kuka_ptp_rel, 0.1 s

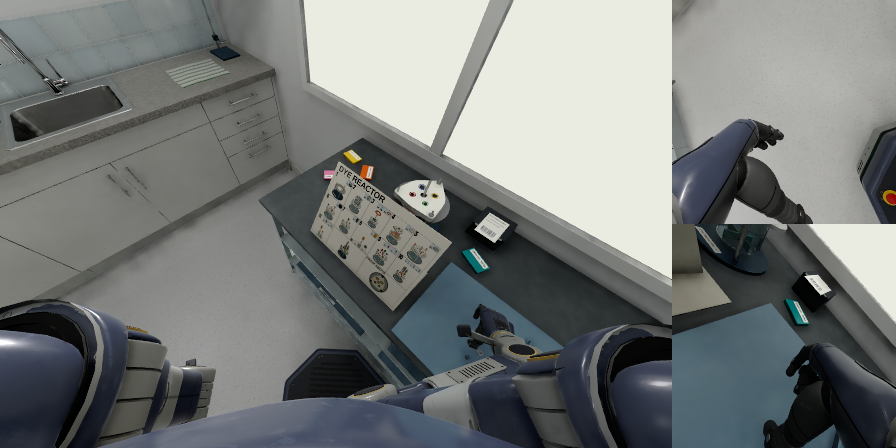R joints 80 -25 -7 107 28 -59 -58, 249 -389 851, 0 0 -100, 90 -44 0, 41, tips 15 7 121, 15 82 116, 6 44 74, -10 41 66, -21 39 60. L joints 96 17 0 22 -7 -34 -33, 29 468 594, -38 -44 -81, -38 -72 57, 96, tips 15 12 123, 21 -106 124, 4 -106 125, -13 -107 122, -28 -104 102. Torso joints 720. Base. Camera 103 4 1571, 57 2 -82, 4 -100 0

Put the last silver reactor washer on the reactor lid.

R: PTP_REL {A1 0.21, A2 -0.19, A3 0.58, A4 0.20, A5 0.23, A6 0.03, A7 -0.04}
R: GRIP(28.0)
R: SET_thumb({thumb_x 0.3, thumb_y 3.1, thumb_z -2.6})
R: SET_index({index_x 0.6, index_y -3.5, index_z -0.2})
